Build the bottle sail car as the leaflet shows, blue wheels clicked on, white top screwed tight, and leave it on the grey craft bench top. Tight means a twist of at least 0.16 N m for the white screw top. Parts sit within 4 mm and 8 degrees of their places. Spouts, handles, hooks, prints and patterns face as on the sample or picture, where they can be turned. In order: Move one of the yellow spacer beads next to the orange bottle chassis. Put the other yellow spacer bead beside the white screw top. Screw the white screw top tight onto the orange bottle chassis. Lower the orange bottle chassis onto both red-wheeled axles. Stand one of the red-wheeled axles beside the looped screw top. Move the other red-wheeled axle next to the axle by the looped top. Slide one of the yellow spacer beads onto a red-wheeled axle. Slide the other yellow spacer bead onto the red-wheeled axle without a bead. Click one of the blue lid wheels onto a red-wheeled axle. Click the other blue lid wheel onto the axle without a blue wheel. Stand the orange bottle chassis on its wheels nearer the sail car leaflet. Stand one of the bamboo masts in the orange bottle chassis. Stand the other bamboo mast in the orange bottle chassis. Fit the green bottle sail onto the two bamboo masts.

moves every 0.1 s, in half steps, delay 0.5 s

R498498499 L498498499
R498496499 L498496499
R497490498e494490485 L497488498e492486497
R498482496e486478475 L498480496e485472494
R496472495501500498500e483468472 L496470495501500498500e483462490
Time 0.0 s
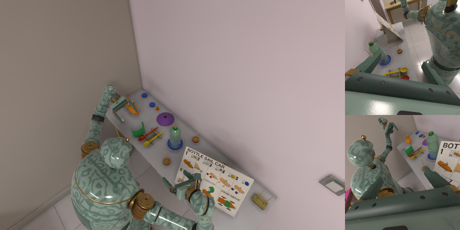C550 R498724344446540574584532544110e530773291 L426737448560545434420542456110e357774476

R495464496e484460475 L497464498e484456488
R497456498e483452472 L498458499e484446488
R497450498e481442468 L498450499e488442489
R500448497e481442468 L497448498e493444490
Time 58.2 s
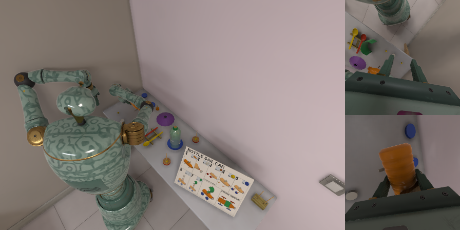C550 R420774524544584533569446548064e457734466 L370725467500600500407501538046e300664452

R590488448498502500497 L540608544502456500500
R583488453498502498497 L535610538502460500500
R572490457498502498497 L533612535502462500500
R549494469498500500497 L528612532502466500500
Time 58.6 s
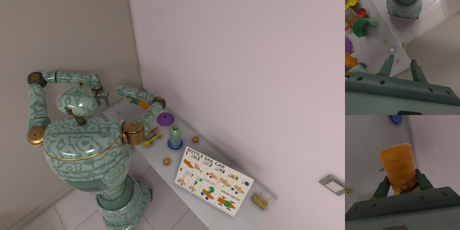C550 R437766515544584533568445548064e478723464 L380741478500600499400500501046e312669459

R531496480498500500497 L525608528502470500500
R517498491498502498497 L518592521504478499500
R506498497500502498497 L513576514504486497500
L505550507502492498500
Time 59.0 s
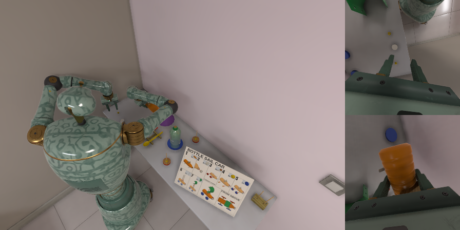C550 R456763504544584532569445548064e496720453 L388764487500600499405499469046e325682466

L502530502
L500512500
R500500498500500500497
R500500498500500500497
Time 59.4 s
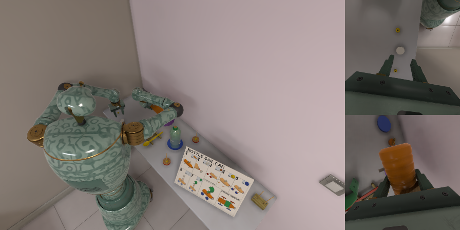C550 R464762500544584531569446548064e503719447 L393786493499600499414499449046e335697468

R500500498500500500497
R500498498500500500497
R500498500500500500497
R500498500500500500497 L500504498
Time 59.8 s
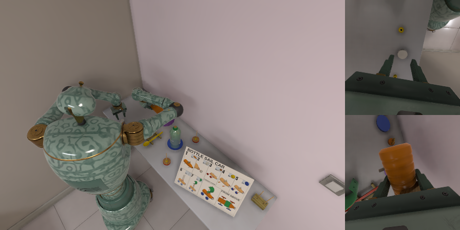C550 R464762500545584531569445548064e503719447 L394794494500600500416500446046e337703468

R500498498500500500497 L502512498
R500498498500500500497 L501522496
R500500500500500500497 L501532496
R500500500500500500497 L502538498
R500498498500500500497 L500536500e502538500
R500498498500500500497 L500528498e496534499
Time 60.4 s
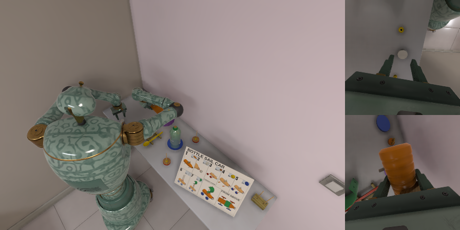C550 R464762500545584531569445548064e503719447 L394794494500600500416500446046e337703469

R500498498500500500497 L498518498e498524500
R500498500500500500497
R500500498500500500497 L500502498
R500500498500500500497
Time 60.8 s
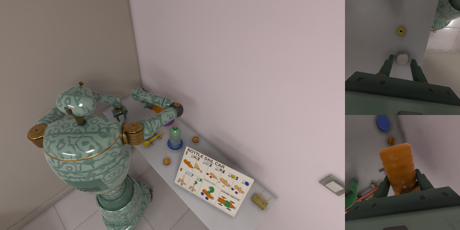C550 R464763500545584531569445548064e503719447 L395802494500600500416500446046e338708468

L500500500500502500482
R500498500500500500497
R500498500500500500497
R498498500500500500497
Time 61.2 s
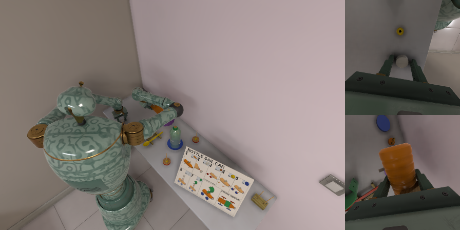C550 R464762500545584531569445548064e503719447 L394805494500600500416500446046e338713468

R498498498500500500497 L500498498
R500498498500500500497 L500498498500500500496
R502498498500500500497
R500500500500500500497
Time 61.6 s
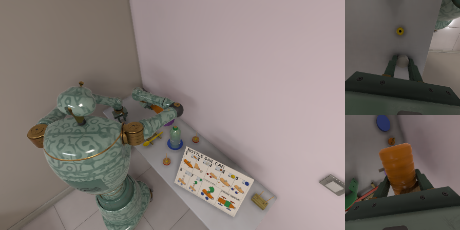C550 R464762499545584531569446548064e503719447 L394805494500600500415500447031e338713468

R500500500500500500497
R500496498500500500497
R500488498500500500497 L500492500
R500474498500500500497 L500484500
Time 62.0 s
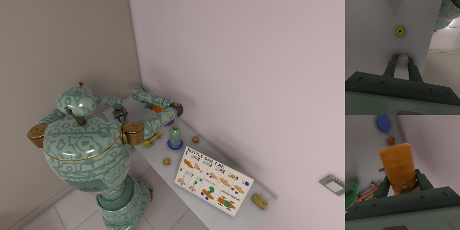C550 R464762499545584531569446548064e503719447 L394805494500600500415500447030e338713468

R500452500500500500497 L500472498
R500434500500500500497 L499458496
R500416500500500500497e501432506 L501442492
R500404500500500500497e502416502 L500430486
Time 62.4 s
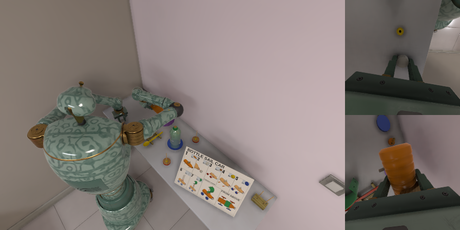C550 R464762499544584531569446548064e503719447 L394805494500600500415500447030e338713468

R500400500500500500497e498410498 L500420478
R500402500500500500497e497412492 L500414467
R500410500500502500497 L500416451
R500422498500502500497e492428487 L501426439
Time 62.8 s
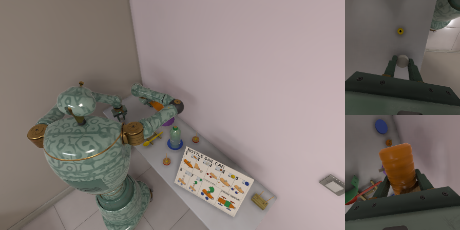C550 R464751499544584531569446548064e503713448 L394798493500600500415500447030e337709469

R500444498500500500497e492446489 L502442433
R500464500e494462491 L501460435
R500482500e495482497 L501474447
L502486463
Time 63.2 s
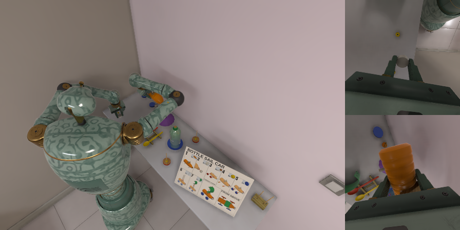C550 R464731500544584532569446548064e503695448 L394781488500600500415501447030e333696468

L501494482
hold
L500500498
hold
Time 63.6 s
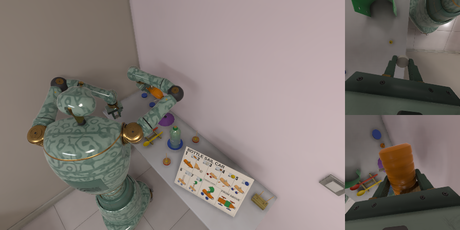C550 R464720499544584531569446548064e501683445 L395770475500600500415500447030e331683466

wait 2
B499499497
B498497490
B496493480
B493490468
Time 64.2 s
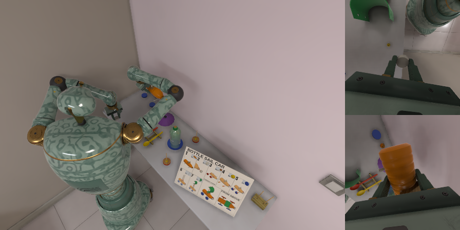C550 R464720499544584532569446548064e501683445 L395769471500600500415500447030e331681465

B490486458
B488483448
B486481440
B485479432
B483478427
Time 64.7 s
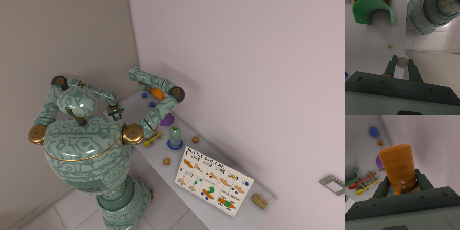C550 R468720496545584530570446546064e505683441 L399769470500600500414500449030e335681466

B482476422
R501498497500500500497 B481475420
R499498498500500500497 B481474419
R499498498500500500497 B481475420
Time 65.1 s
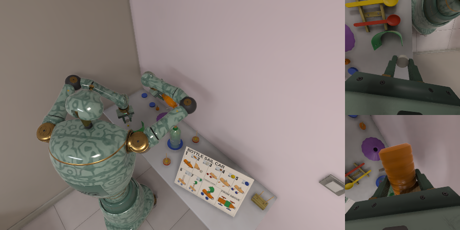C550 R492720478549584523576446536064e520683418 L419769462500600500407500462030e356681468

R496498498499500498497 B481476422
R496498498499500498497 B482477425
L497498500 B484478430
R499498501500500500497 B486480435
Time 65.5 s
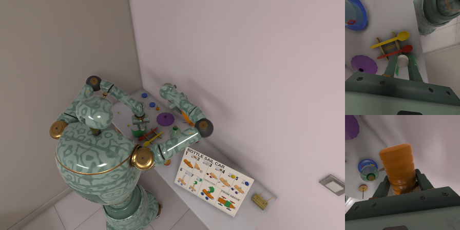C550 R522720444553584512582446518064e536683380 L448769445500600500401500484030e387681465

R499498502500500500497 B487482444
R496498502500500500497 B489485453
R496498499500500500497 B492488464
R499498502500500500497 B494492474
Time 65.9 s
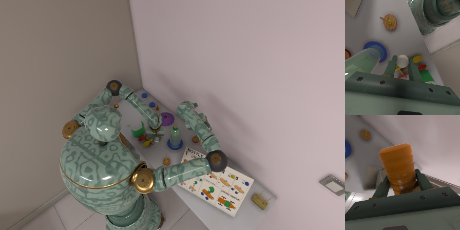C550 R545720403554584499584446499064e543682338 L472769421500600500400500507030e417681454

R500498504498500499497 L498500503500498500500 B497495484
R499498502498500499497 L499500502
hold
R499500502500500500497
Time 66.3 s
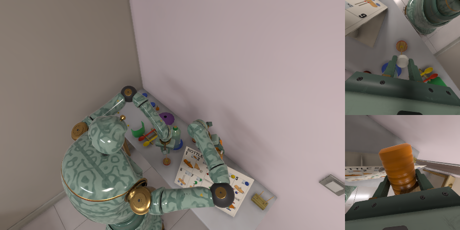C550 R555720370553584490583446484064e542682306 L487769400500600500403500524030e438681442

R497498501500500500497
R498498499500500500497
R498498499500500500497
R498500499500500500497
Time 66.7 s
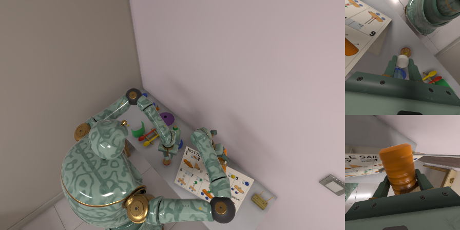C550 R557720360553584487582446480064e540682296 L490769393500600500404500528030e444680438

R498498499500500500497
R498498499500500500497
R500498500501500498497
R498498499500500500497
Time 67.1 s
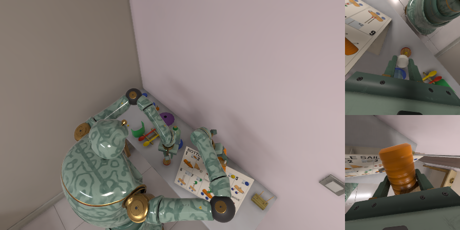C550 R557720360553584487582446480064e540682297 L490769394500600500404500528030e444681438

R493496503503504502500 L495492504497498498500
R486494508508508502497 L488482512493494496500
R475488518515516502497 L477464523488486493500
R464484525523524504500 L466446533480480490500
R453480532530530509500 L454430545474474489500
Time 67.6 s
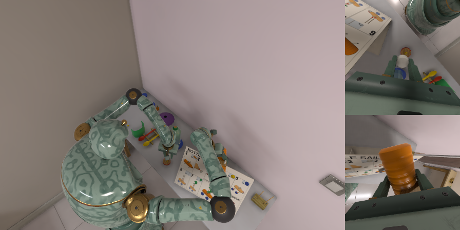C550 R557720360553584487581445480064e540682296 L490769394500600500404500528030e444681438

R445480537533534511497 L448422553470470487500
R444484539535538512497 L446418556467468485500
R443490541535540512500 L446418559467466485500
R443496541536538514500 L445418560467466485500
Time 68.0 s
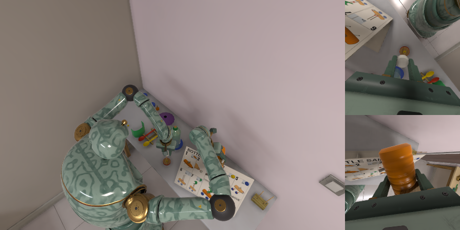C550 R553718363550586490580449469064e540681297 L487764397504600494402505521030e439678443

R443500541534538518500 L444418562465466484500
R444504539533538520497 L442420561464464483500
R443508541532538521497 L443422564464464483500
R441512540530538525497 L447430561466466482500
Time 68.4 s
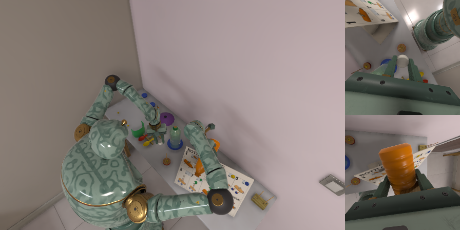C550 R542715371542591499571467438064e538675301 L477747408519595474402518497030e413674459

R444514539529538526497 L455440555470470484500
R444516539527538528500 L472460539477476488500
R444518539526538530497 L488480523484482492500
R444522539525538532497 L500496507490490497500
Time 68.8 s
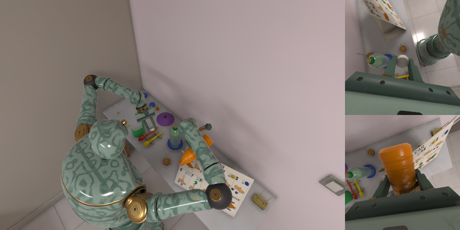C550 R530715379531594512553493415064e537672304 L465730421539583459410526466030e379680467

R444526539523536532497 L505504499494496499500
R444528539521534536497 L505506496498498499500
R442530538520534537497
R443532536517534538497
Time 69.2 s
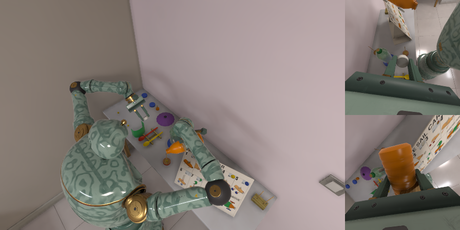C550 R518719388518595525525520405064e537673308 L457719432556569454421526444030e356690464

R443532536516534540497
R443538536515532541500
R445544537512532542497
R443550536511530544497
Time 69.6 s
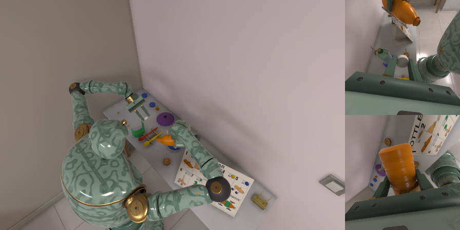C550 R506724397502593537493537407064e538677312 L458720432558566453424525440030e354692464

R444552534508528545497
R451550531508524542497
R458546528506522536500
R467536520504516528497
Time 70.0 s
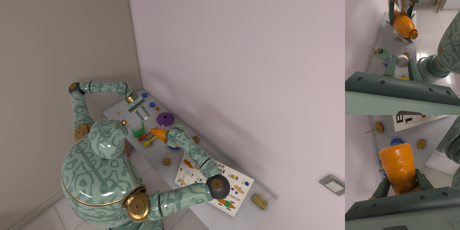C550 R494732405486586548459539418064e540683316 L458720432558566453424525440030e354692464

R478522513503510518497
R490510506
R497504501501502503500
hold
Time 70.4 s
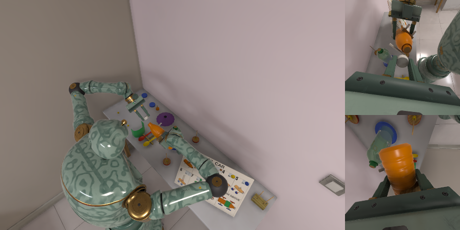C550 R484741411472578556436528429064e542695321 L458720432558566453424525440030e354692464

hold
hold
L502502497
L503504495
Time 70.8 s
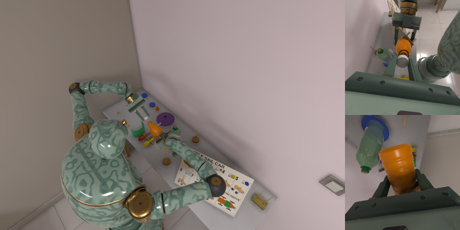C550 R479747415466572560426519435064e542702324 L458720432558566453424525440030e354692464

L505508491
L507510488498500499500
L508510486
L507510488
L505508491
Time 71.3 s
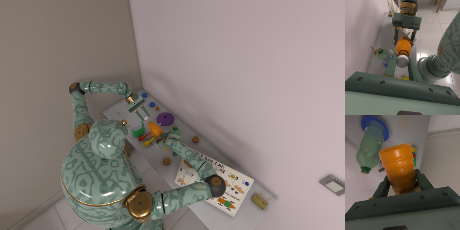C550 R479747415466572560426519435064e542703323 L458720431558566453424525440030e354692464

R498498499500500500497 L506508494
R498498499500500500497 L507508492
R500500500500500500497 L506506494
R500500500500500500497 L505504496
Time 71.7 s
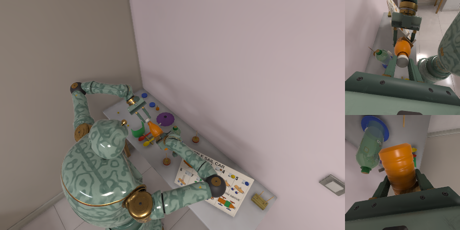C550 R479747415466572560426519435064e542703323 L460723429559566453424525440030e356692465

R498500499500500500497 L502504497
hold
hold
hold
